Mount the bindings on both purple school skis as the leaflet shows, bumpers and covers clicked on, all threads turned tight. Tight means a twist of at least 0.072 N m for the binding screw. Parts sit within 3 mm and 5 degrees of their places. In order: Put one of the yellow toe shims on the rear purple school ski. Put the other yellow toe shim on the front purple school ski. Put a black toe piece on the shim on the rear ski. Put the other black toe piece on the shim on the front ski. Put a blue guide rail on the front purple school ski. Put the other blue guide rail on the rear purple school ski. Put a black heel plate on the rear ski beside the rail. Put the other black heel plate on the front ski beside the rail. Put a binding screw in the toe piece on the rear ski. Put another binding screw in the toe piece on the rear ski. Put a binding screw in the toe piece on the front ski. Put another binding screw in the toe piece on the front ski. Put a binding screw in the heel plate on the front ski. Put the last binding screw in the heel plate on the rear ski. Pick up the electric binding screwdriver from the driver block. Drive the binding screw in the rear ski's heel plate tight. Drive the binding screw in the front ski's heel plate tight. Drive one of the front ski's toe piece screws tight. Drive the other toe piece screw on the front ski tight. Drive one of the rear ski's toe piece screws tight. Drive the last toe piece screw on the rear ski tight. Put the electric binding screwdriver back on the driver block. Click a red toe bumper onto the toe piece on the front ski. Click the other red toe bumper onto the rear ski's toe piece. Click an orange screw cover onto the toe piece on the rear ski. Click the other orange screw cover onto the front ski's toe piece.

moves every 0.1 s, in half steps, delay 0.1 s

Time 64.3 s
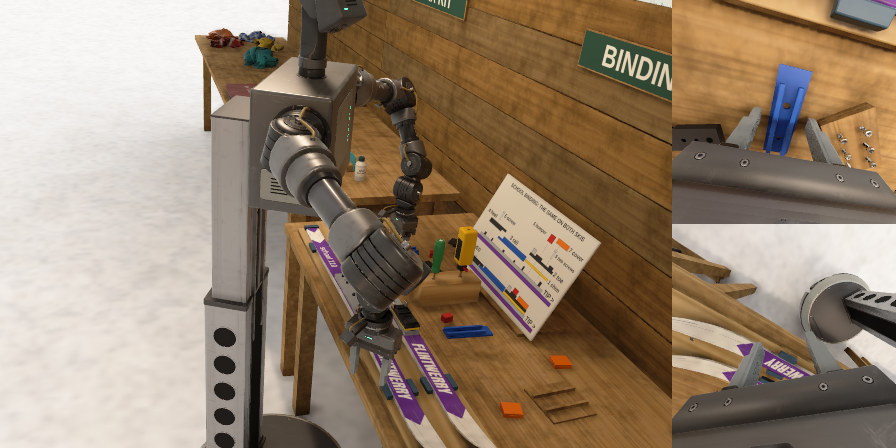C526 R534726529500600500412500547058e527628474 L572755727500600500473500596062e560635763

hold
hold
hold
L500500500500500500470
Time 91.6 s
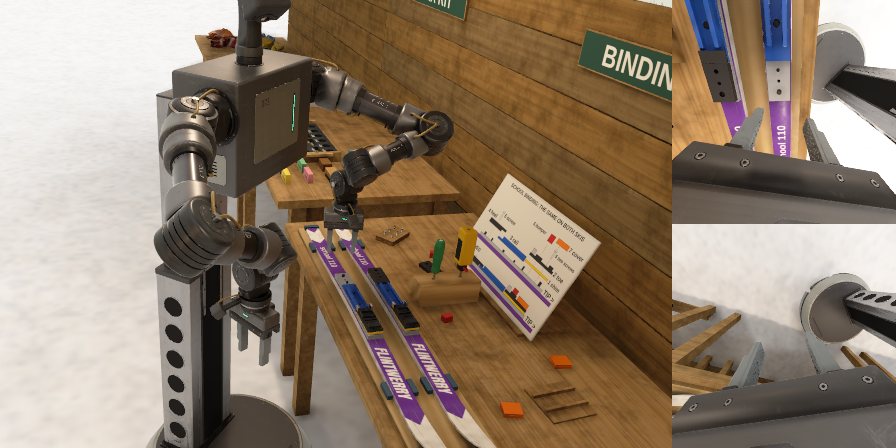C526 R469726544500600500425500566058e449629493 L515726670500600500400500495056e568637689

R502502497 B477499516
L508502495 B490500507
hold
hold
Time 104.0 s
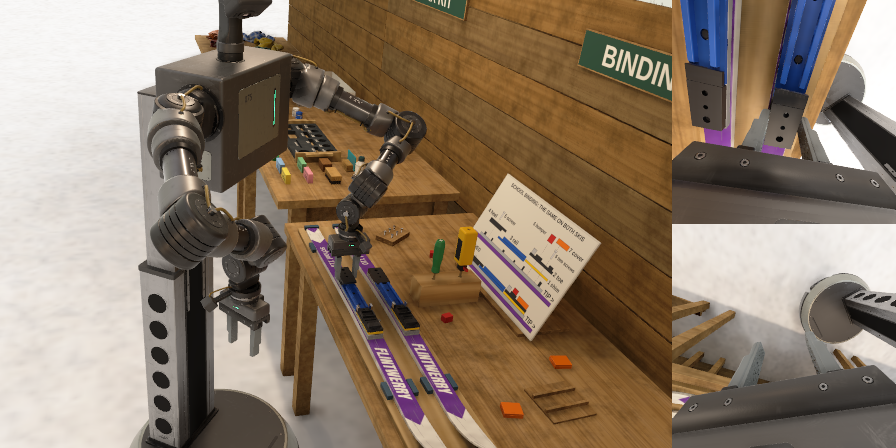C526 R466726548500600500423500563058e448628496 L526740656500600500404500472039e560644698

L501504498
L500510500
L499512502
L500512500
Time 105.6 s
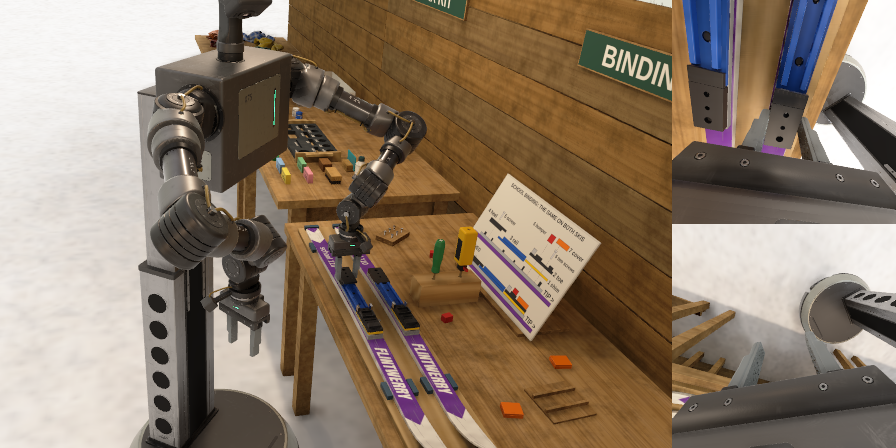C526 R466726548500600500423500563058e448628496 L526740656500600500404500472039e560644698

L499508502
L500512500
L500512500
L500512500
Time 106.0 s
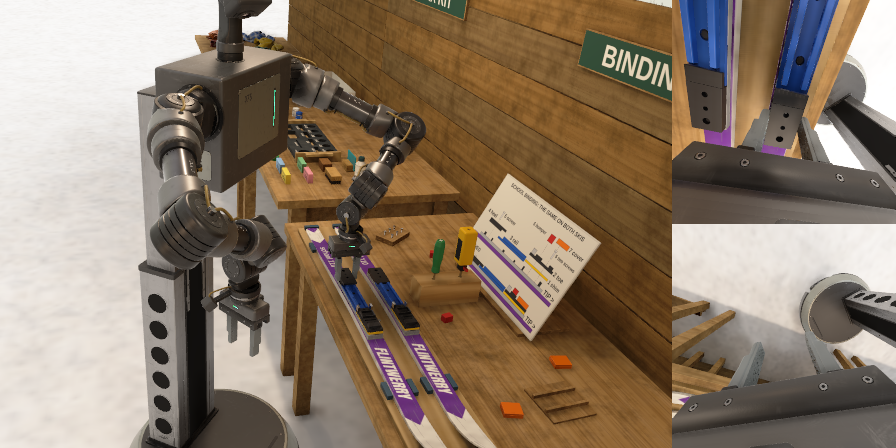C526 R466726548500600500423500563058e448628496 L526742656500600500404500472039e560645698

hold
L500504500
hold
hold
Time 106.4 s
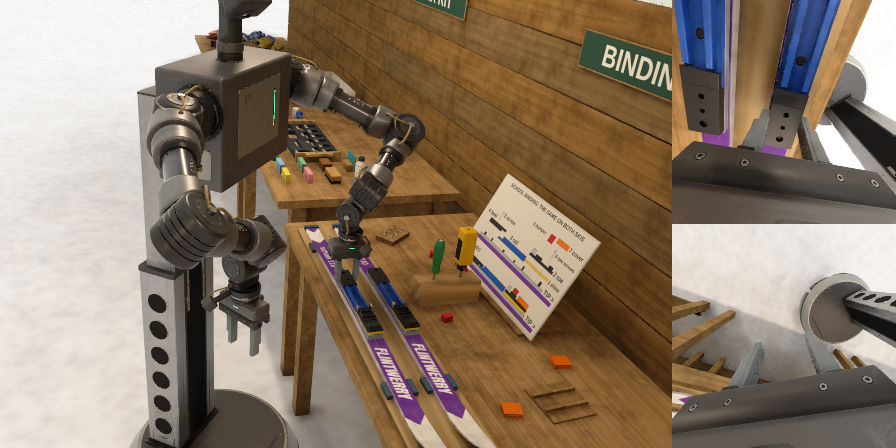C526 R465726548500600500423500563058e448628496 L526743656500600500404500472039e559646699

L500502500500500500517
hold
hold
hold
hold
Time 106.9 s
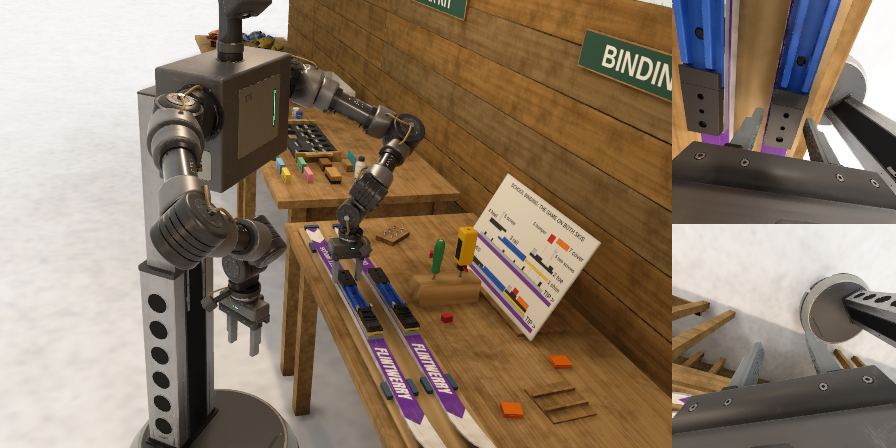C526 R466726548500600500423500563058e448629496 L526744656500600500404500472056e559646699

hold
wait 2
L499484502
L501470505500500500462
L507466523
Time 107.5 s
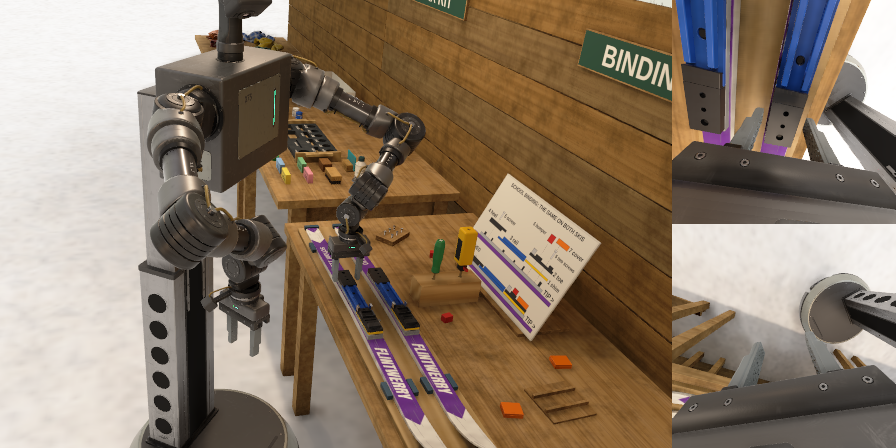C526 R466726548500600500423500563058e448628496 L526741656500600500404500472050e560644699

L515472549
L527478581
L536482605e504466619
L542484618e494464640
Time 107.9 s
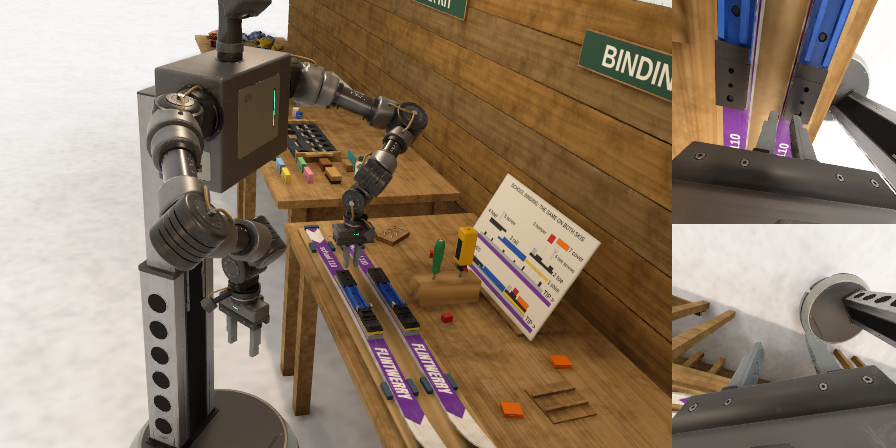C526 R466726548500600500423500563058e448629496 L531736671500600500404500472018e562638716

L545488621e480464648
L545492624e464468651
L548496623e455464643
L548500623e445466632
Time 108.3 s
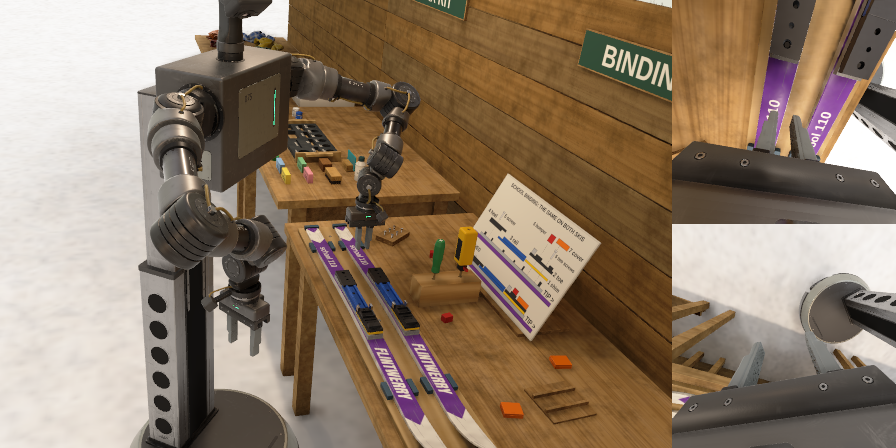C526 R466726548500600500423500563058e448629496 L540734696500600500404500472018e556631745

L551502623e438468621
L549504622e435472606
L551506623e437472591
L552508621500500500500
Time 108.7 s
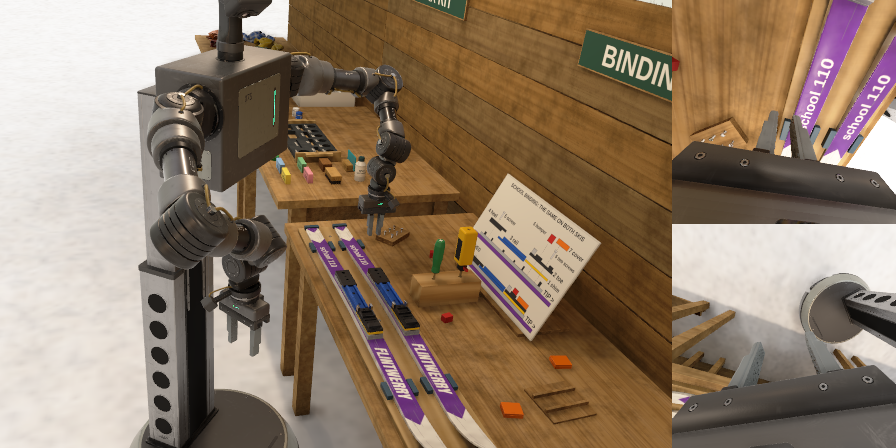C526 R466726548500600500423500563058e448629496 L551735721500600500404500472018e543625767

L553510619
L554514620
L554518618
L552522612
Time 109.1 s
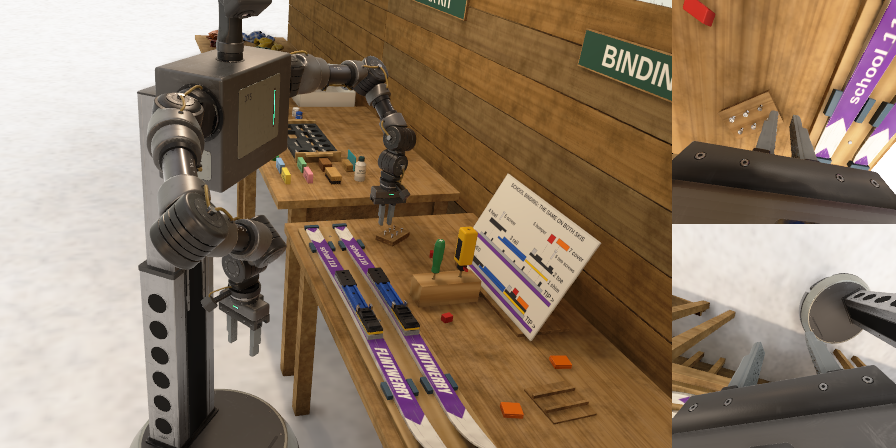C526 R466726548500600500423500563058e448628496 L562737745500600500404500471018e534623777

L548524600
L535524574e502506497
L524520546e507506492
L511512520e506504494
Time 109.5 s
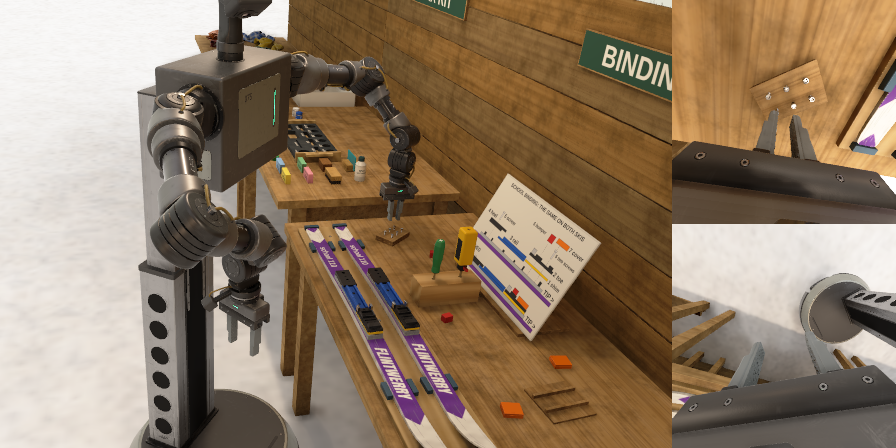C526 R466726548500600500423500563058e448628496 L570742762500600500404500472018e533625777

Le501502498
hold
hold
hold
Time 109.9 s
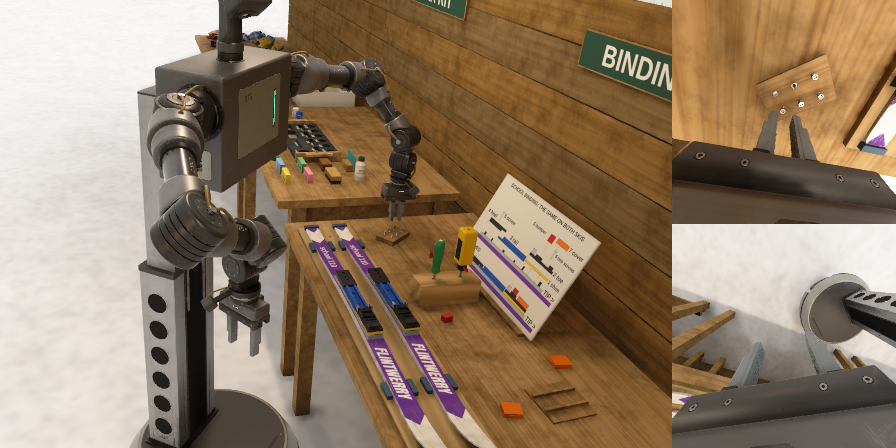C526 R466726548500600500423500563058e448628496 L570743762500600500404500472018e533625777

L501514498
L503528499
L503534499
L502528501
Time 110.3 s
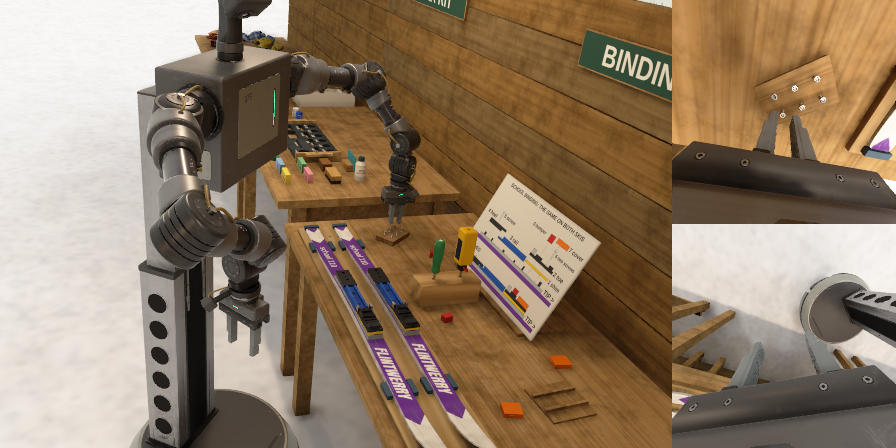C526 R466726548500600500423500563058e448628496 L570747762500600500404500472018e535628775

L503516499498500499500
hold
hold
hold
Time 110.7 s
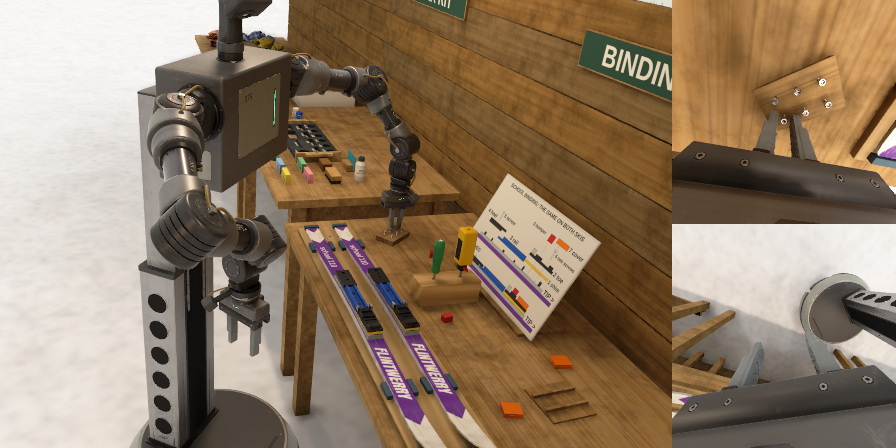C526 R466726548500600500423500563058e448628496 L571749762500600500404500472018e536629774

L500500500500500500489
hold
hold
hold
hold
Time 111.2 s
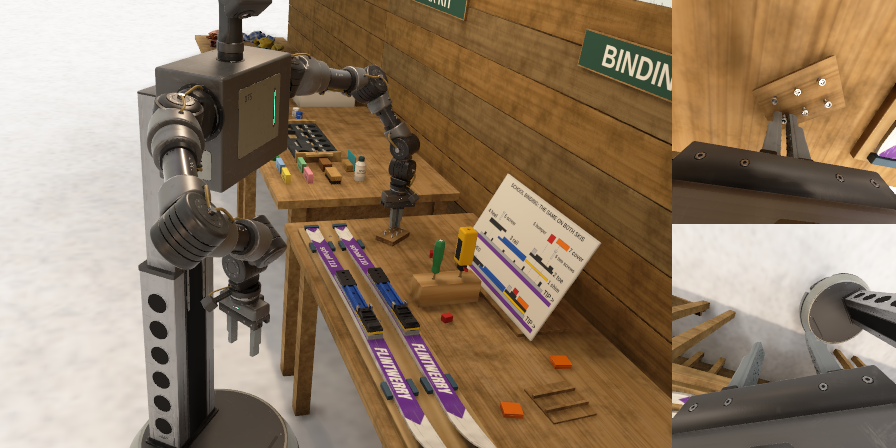C526 R466726548500600500423500563058e448628496 L571749762500600500404500472008e536629774

L500498500500500500497
hold
hold
hold
L500482500
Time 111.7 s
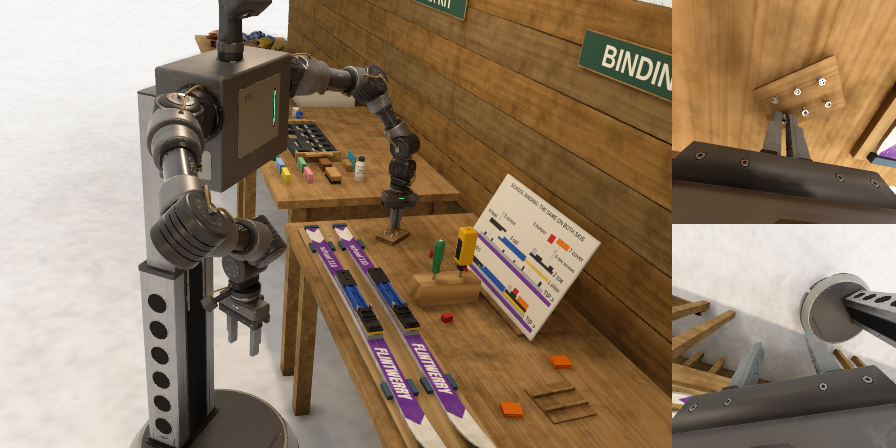C526 R466726548500600500423500563058e448628496 L571749762500600500404500472008e536629774

L498464499
L497456494
L495458485
L491464460
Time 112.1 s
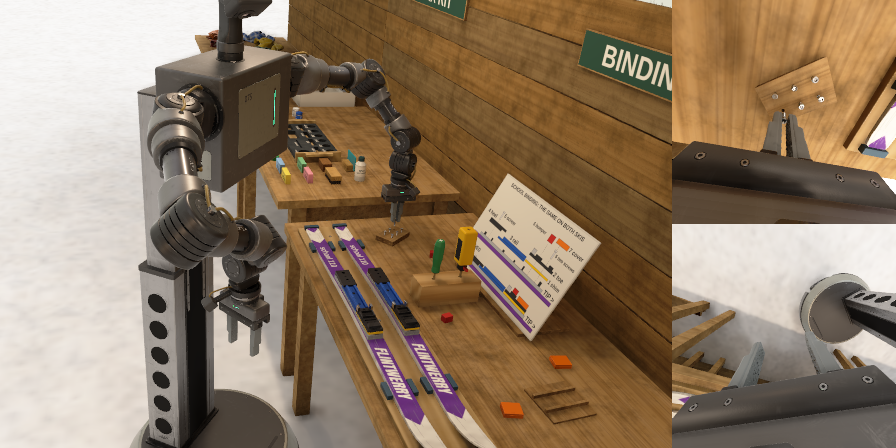C526 R466726548500600500423500563058e448628496 L570741761500600500404500472008e533625777

L485470431e510484494
L482474401
L480474381
L481476370
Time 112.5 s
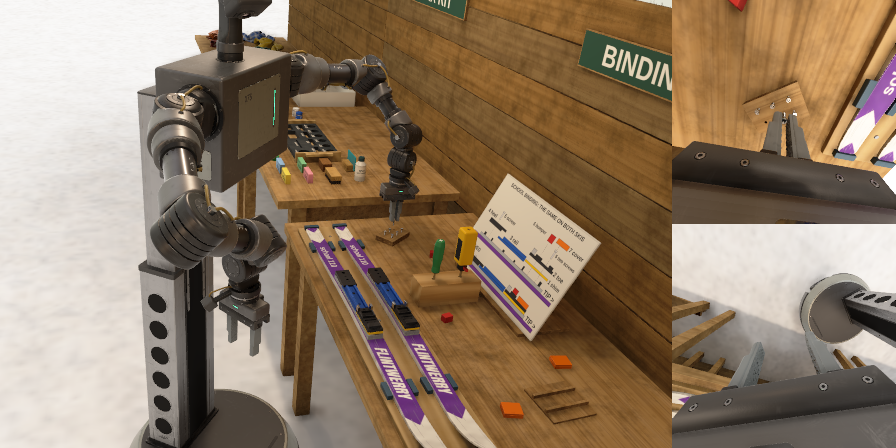C526 R466726548500600500423500563058e448629496 L567736743501600500404500472008e536623775

L481480370
L487482369e560506429
L488486370
L491486369
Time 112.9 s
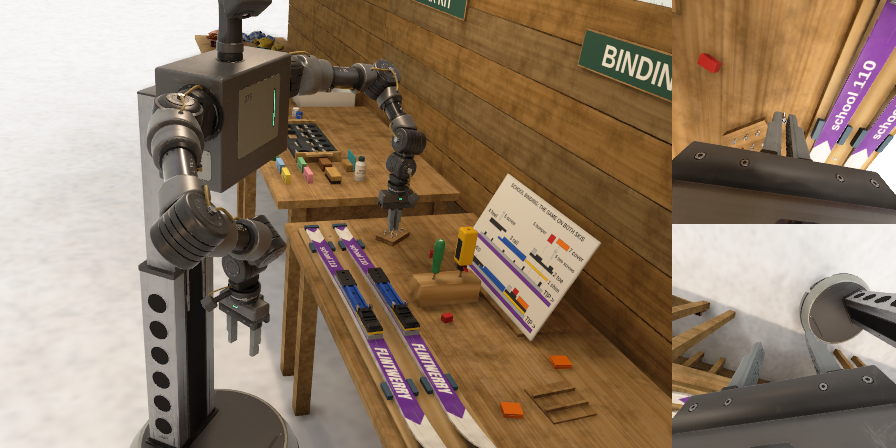C526 R466726548500600500423500563058e448629496 L564732716501600500404501472008e548624762

L492488368
L495488367e557510387
L497490368e552506380
L500492370
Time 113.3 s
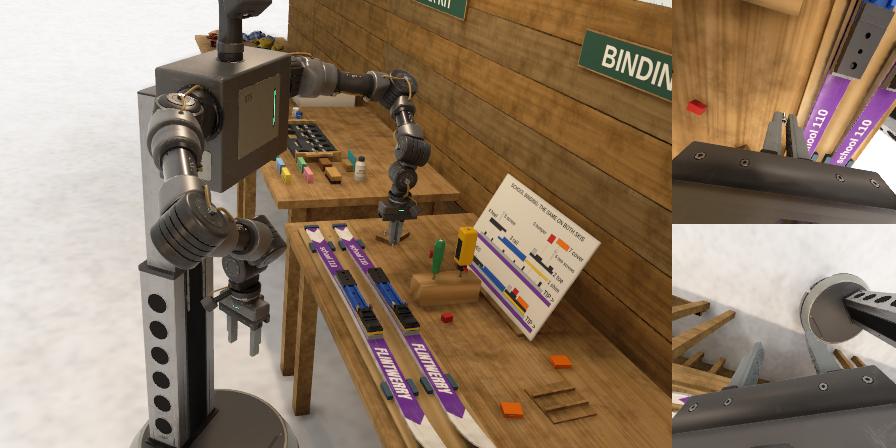C526 R466726548500600500423500563058e448629496 L562730693500600500404500472008e556626746

L502494367
L501496368
L504496368
L506498367e509502366
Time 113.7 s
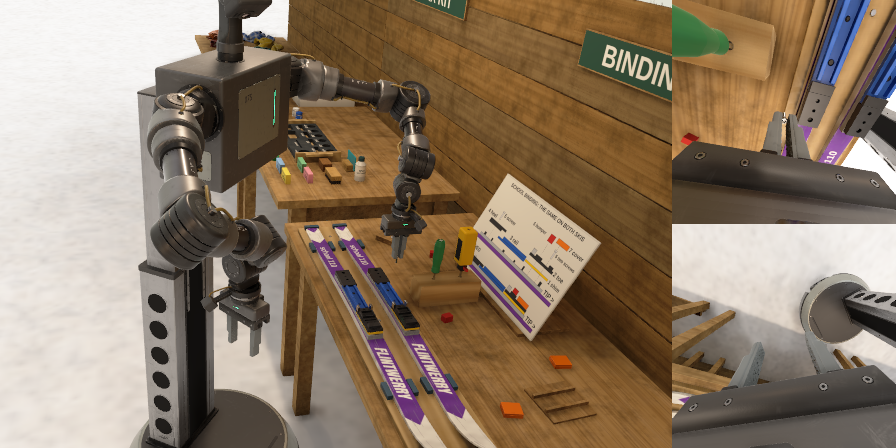C526 R466726548500600500423500563058e448629496 L563729663500600499404500472008e564629715

L509498366e500502366
L511500367501500498500
L512502370
L514504369
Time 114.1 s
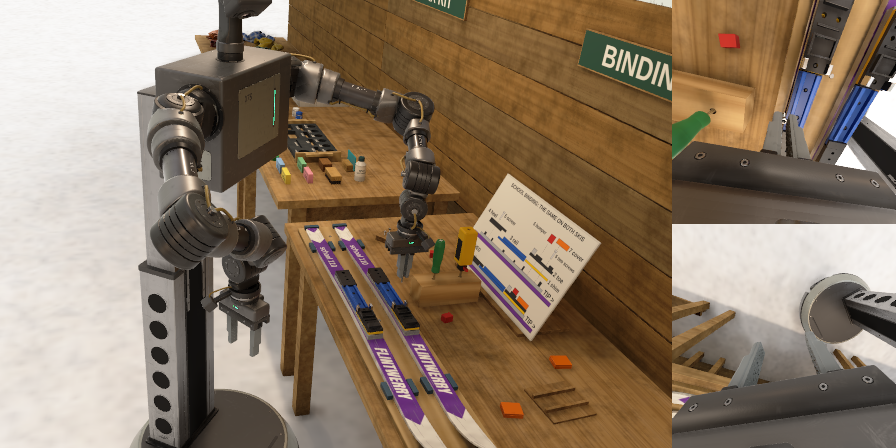C526 R466726548500600500423500563058e448629496 L565729635500600500404500471008e562630688

L516508375
L516512386
L514514409
L510520443
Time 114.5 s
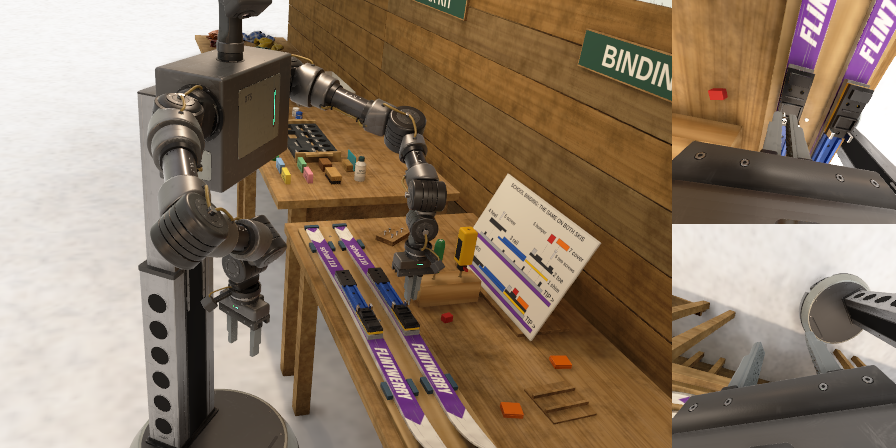C526 R466726548500600500423500563058e448629496 L567731612500600500404500471008e553633664

L507524472
L504518493
hold
L503500502
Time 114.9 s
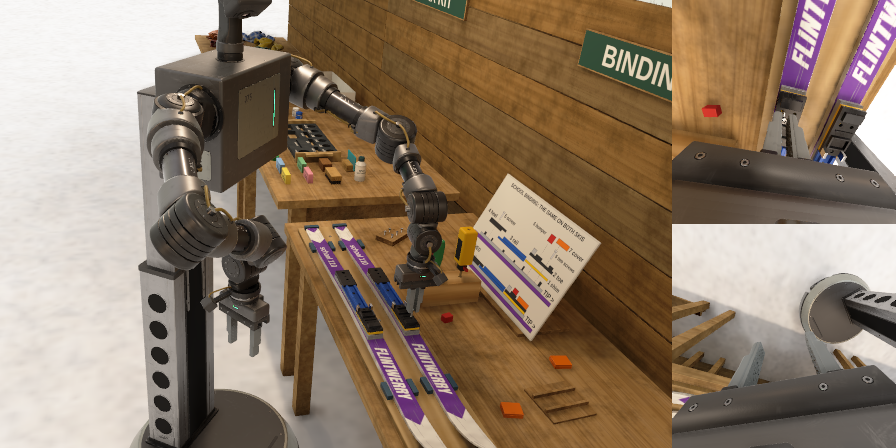C526 R466726548500600500423500563058e448628496 L568734609500600500404500471008e549636658

hold
hold
hold
L501502503
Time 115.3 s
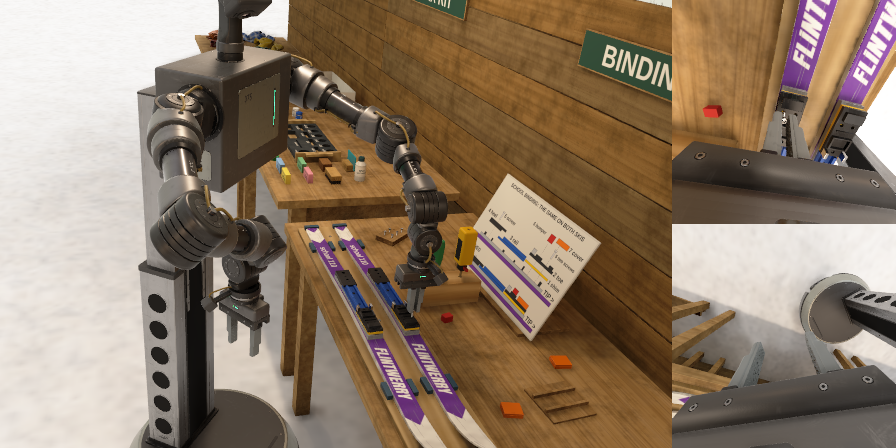C526 R466726548500600500423500563058e448629496 L568734608500600500404500471008e549636658

L501504503
L501508503
L500510500
L500512500
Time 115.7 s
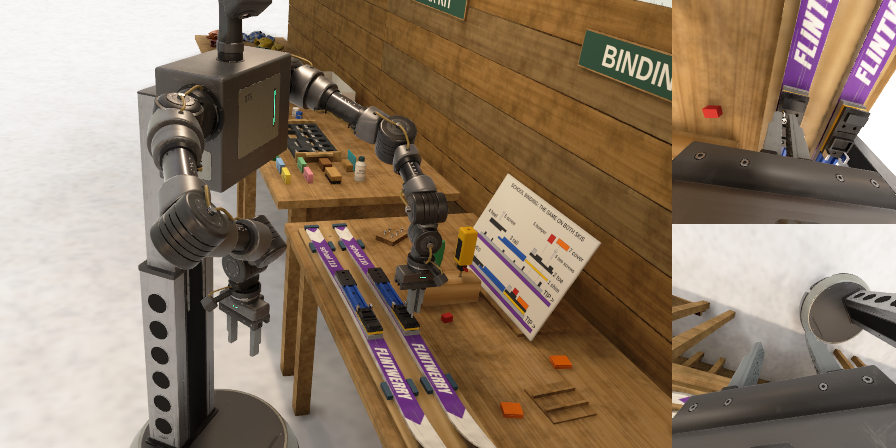C526 R466726548500600500423500563058e448629496 L568736609500600500404500471008e549637658

L498514499
L499514502
L499512502
hold
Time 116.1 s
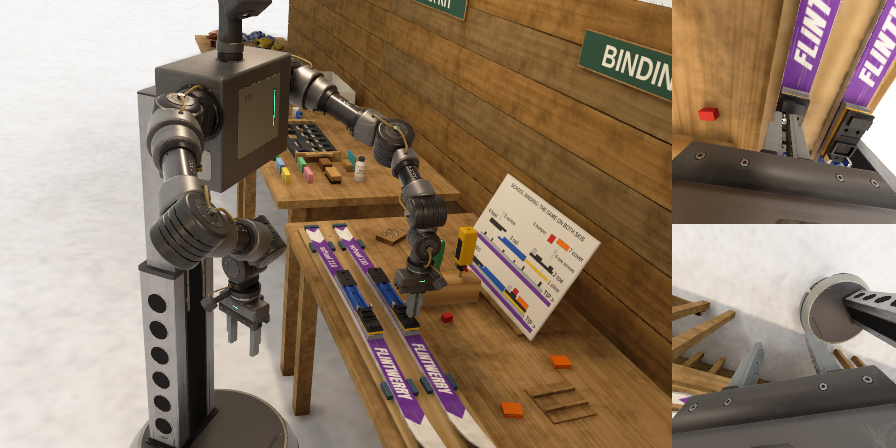C526 R465726548500600500423500563058e448628496 L568738609500600500404500471008e548638658

L500500500
hold
L502500501
hold
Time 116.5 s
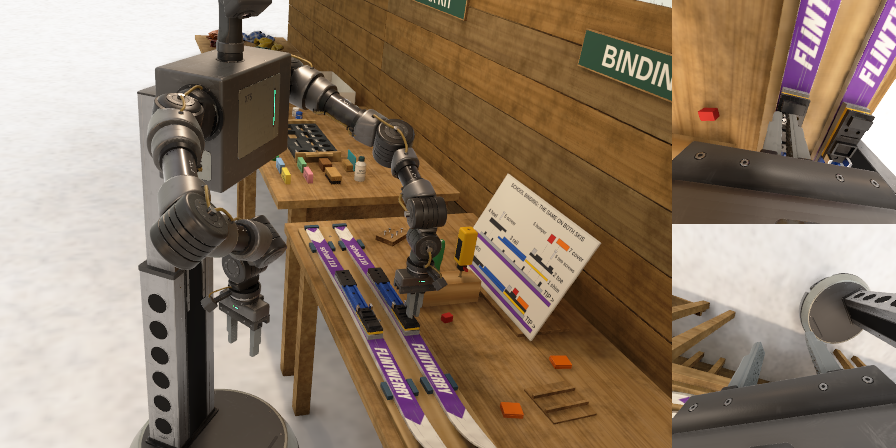C526 R466726548500600500423500563058e448629496 L568738609500600500404500471008e548638658

hold
hold
L500500500500500500508
hold
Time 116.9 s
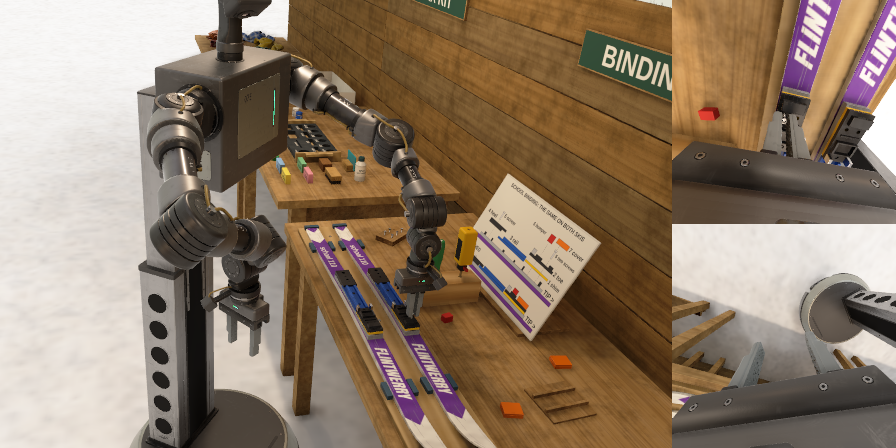C526 R465726548500600500423500563058e448628496 L568738609500600500404500471008e548638658

L500500500
hold
hold
hold
L499488506
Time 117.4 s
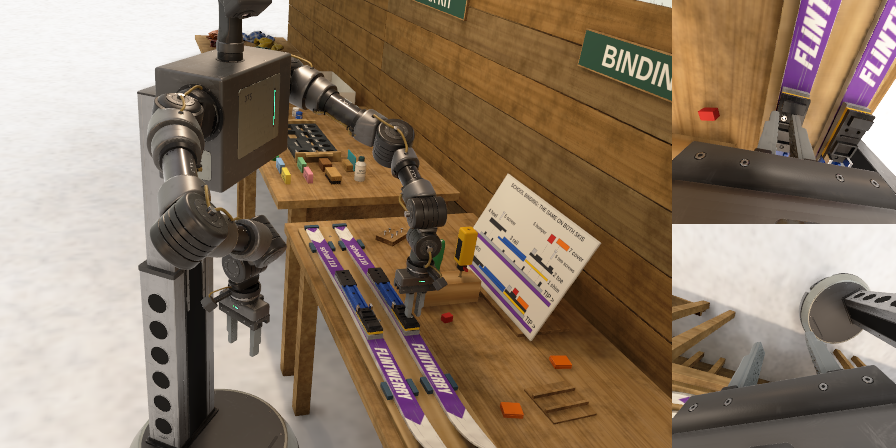C526 R466726548500600500423500563058e448628496 L568738609500600500404500471016e548638658

L497478517500500500503
L493478547
L488486576
L485490607
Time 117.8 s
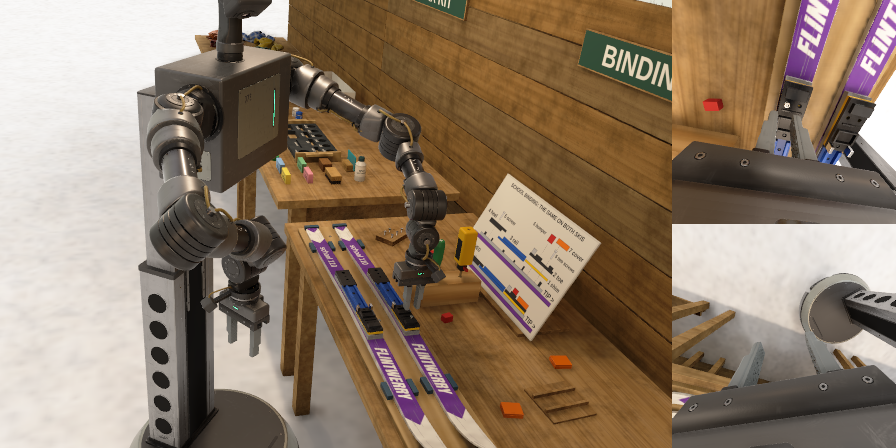C526 R465726548500600500423500563058e448629496 L567734617501600500404501471019e555636669

L483494627499500502500e547488632
L484498634
L485500635
L487500636
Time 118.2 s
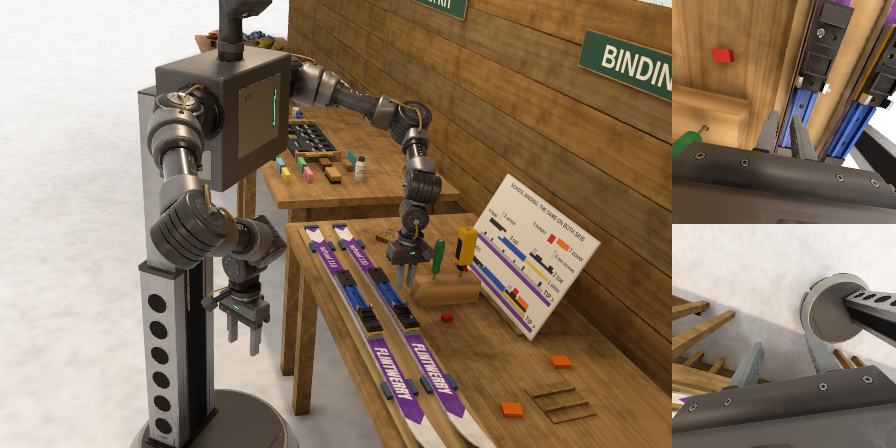C526 R466726548500600500423500563058e448628496 L564733643501600499404500471019e563634696

L491502637
L494502636e497488628
L497504635e489484621
L500504637e480484625
